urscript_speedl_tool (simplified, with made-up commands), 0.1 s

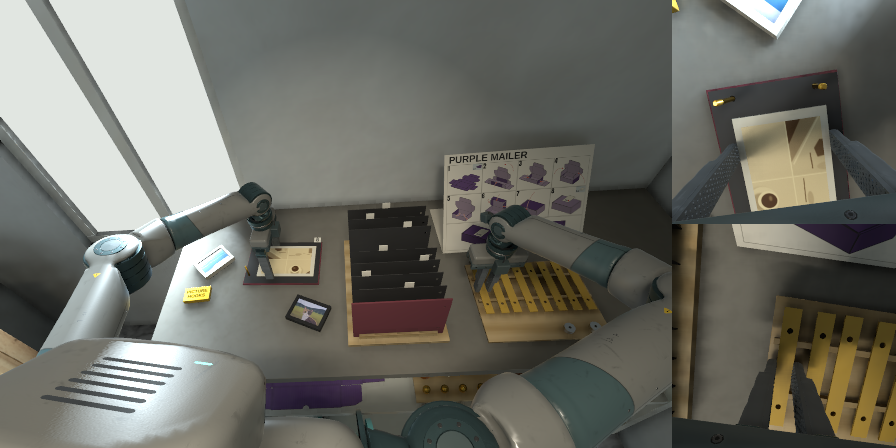R 351 878 541, 0 100 0, 100 0 2, 20. L -254 887 671, -1 100 0, 5 0 100, 114. Base. Camera 907, -5 74 67, 100 6 0

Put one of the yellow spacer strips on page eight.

right: speedl(in_tool([0.000, 0.000, 0.000, 0.00, 0.00, 0.00]), a=5)
right: rq_move(255)
left: speedl(in_tool([0.000, 0.000, -0.003, 0.00, 0.00, 0.00]), a=5)
left: rq_move(0)
set_base([0.000, 0.000, 0.00])
